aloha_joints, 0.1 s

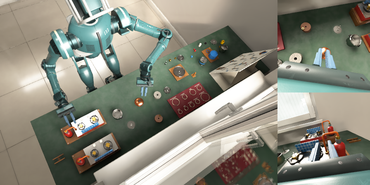R joints -24 23 19 119 -136 11 -15, 458 -388 97, 100 -1 -1, -1 -100 0, 27. L joints 79 46 -82 111 -117 64 37, 528 118 134, 49 -29 -82, -52 -86 -1, 12. Torso joints 316. Base. Camera 867 -263 1299, -29 28 -92, 53 85 9
[1.382, 0.805, -1.425, 1.933, -2.045, 1.123, 0.640, 0.11, -0.418, 0.402, 0.324, 2.081, -2.375, 0.194, -0.264, 0.25, 0.316, 0.000, 0.000, 0.000]

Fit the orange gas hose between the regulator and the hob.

[1.382, 0.805, -1.425, 1.932, -2.045, 1.123, 0.640, 0.11, -0.441, 0.358, 0.412, 2.196, -2.403, 0.390, -0.226, 0.41, 0.316, 0.000, 0.000, 0.000]
